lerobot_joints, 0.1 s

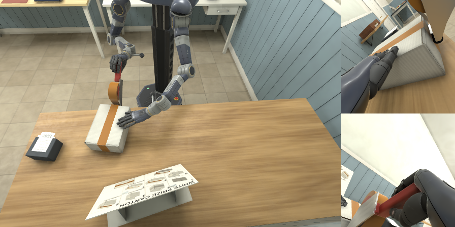R joints 77 23 -132 116 -80 -50 89, 464 -29 1029, 89 17 -42, 42 3 91, 17, tips 13 25 124, 22 55 125, 5 59 126, -13 53 122, -27 55 110. L joints 33 49 -48 51 82 -55 -64, 656 176 859, 22 -25 -94, -61 72 -33, 28, tips 55 -104 74, 26 -142 99, 4 -153 103, -18 -144 98, -40 -124 84. Torso joints 591. Base. Camera 1036 551 1745, -51 -19 -84, -41 91 3
{"right_j1.pos": 77.3, "right_j2.pos": 22.6, "right_j3.pos": -131.7, "right_j4.pos": 116.5, "right_j5.pos": -79.8, "right_j6.pos": -49.7, "right_j7.pos": 89.1, "right_grip.pos": 18, "right_thumb_x.pos": 12.7, "right_thumb_y.pos": 25.2, "right_thumb_z.pos": 123.7, "right_index_x.pos": 21.8, "right_index_y.pos": 55.0, "right_index_z.pos": 124.8, "right_middle_x.pos": 4.5, "right_middle_y.pos": 59.3, "right_middle_z.pos": 125.8, "right_ring_x.pos": -12.7, "right_ring_y.pos": 53.1, "right_ring_z.pos": 121.5, "right_little_x.pos": -27.4, "right_little_y.pos": 55.1, "right_little_z.pos": 109.6, "left_j1.pos": 33.2, "left_j2.pos": 48.9, "left_j3.pos": -47.8, "left_j4.pos": 51.4, "left_j5.pos": 82.2, "left_j6.pos": -55.1, "left_j7.pos": -64.2, "left_grip.pos": 30, "left_thumb_x.pos": 55.3, "left_thumb_y.pos": -104.1, "left_thumb_z.pos": 74.1, "left_index_x.pos": 26.4, "left_index_y.pos": -142.3, "left_index_z.pos": 98.6, "left_middle_x.pos": 3.7, "left_middle_y.pos": -152.5, "left_middle_z.pos": 102.8, "left_ring_x.pos": -17.5, "left_ring_y.pos": -143.6, "left_ring_z.pos": 97.9, "left_little_x.pos": -40.4, "left_little_y.pos": -124.2, "left_little_z.pos": 83.9, "t1.pos": 591.2, "forward.pos": 0.0, "left.pos": 0.0, "turn_left.pos": 0.0}

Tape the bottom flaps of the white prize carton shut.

{"right_j1.pos": 76.8, "right_j2.pos": 22.3, "right_j3.pos": -130.8, "right_j4.pos": 115.1, "right_j5.pos": -83.0, "right_j6.pos": -49.0, "right_j7.pos": 92.3, "right_grip.pos": 1, "right_thumb_x.pos": 25.5, "right_thumb_y.pos": 62.3, "right_thumb_z.pos": 108.7, "right_index_x.pos": 19.1, "right_index_y.pos": 31.0, "right_index_z.pos": 111.6, "right_middle_x.pos": 4.1, "right_middle_y.pos": 51.7, "right_middle_z.pos": 122.3, "right_ring_x.pos": -12.7, "right_ring_y.pos": 53.6, "right_ring_z.pos": 121.6, "right_little_x.pos": -27.5, "right_little_y.pos": 55.0, "right_little_z.pos": 109.6, "left_j1.pos": 32.3, "left_j2.pos": 49.9, "left_j3.pos": -49.0, "left_j4.pos": 49.6, "left_j5.pos": 80.4, "left_j6.pos": -55.6, "left_j7.pos": -62.4, "left_grip.pos": 14, "left_thumb_x.pos": 55.4, "left_thumb_y.pos": -104.1, "left_thumb_z.pos": 74.0, "left_index_x.pos": 27.4, "left_index_y.pos": -141.3, "left_index_z.pos": 97.6, "left_middle_x.pos": 2.4, "left_middle_y.pos": -136.0, "left_middle_z.pos": 117.2, "left_ring_x.pos": -17.6, "left_ring_y.pos": -143.8, "left_ring_z.pos": 98.1, "left_little_x.pos": -40.4, "left_little_y.pos": -124.4, "left_little_z.pos": 83.9, "t1.pos": 590.7, "forward.pos": 0.0, "left.pos": 0.0, "turn_left.pos": 0.0}
